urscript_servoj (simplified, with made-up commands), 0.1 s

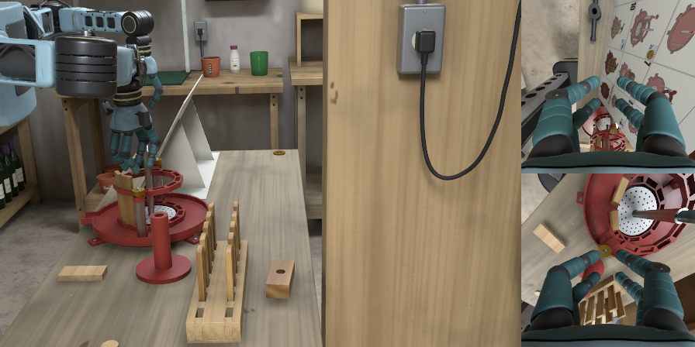R joints 90 44 -99 131 82 -81 45, 340 -96 194, 4 3 -100, 74 67 5, 20, tips 18 -18 131, 19 18 131, -19 18 131, -19 -20 131. L joints 119 88 -120 128 90 -88 -141, 362 339 230, 0 0 -100, 100 -1 0, 21, tips 18 19 131, 19 -18 131, -19 -19 131, -19 19 131. Torso joints 748. Base. Camera 387 -1365 596, 16 93 -33, 98 -18 -3
right: servoj([1.5743, 0.7633, -1.7236, 2.2862, 1.4326, -1.4185, 0.7925])
right: rq_move(210)
right: set_thumb([0.018, -0.018, 0.131])
right: set_index([0.019, 0.018, 0.131])
right: set_middle([-0.019, 0.018, 0.131])
right: set_ring([-0.019, -0.020, 0.131])
left: servoj([2.0704, 1.5374, -2.0902, 2.2307, 1.5699, -1.5436, -2.4659])
left: rq_move(206)
left: set_thumb([0.018, 0.019, 0.131])
left: set_index([0.019, -0.018, 0.131])
left: set_middle([-0.019, -0.019, 0.131])
left: set_ring([-0.019, 0.019, 0.131])
set_torso([0.748])
set_base([0.000, 0.000, 0.0000])

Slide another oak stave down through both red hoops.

right: servoj([1.6357, 0.9368, -1.6731, 2.2833, 1.5354, -1.4813, 0.7422])
right: set_middle([-0.019, 0.017, 0.131])
right: set_ring([-0.019, -0.019, 0.131])
left: servoj([2.0711, 1.5370, -2.0895, 2.2305, 1.5704, -1.5451, -2.4659])
left: rq_move(205)
left: set_index([0.019, -0.019, 0.131])
left: set_ring([-0.019, 0.020, 0.131])
set_base([0.000, 0.000, -0.0001])
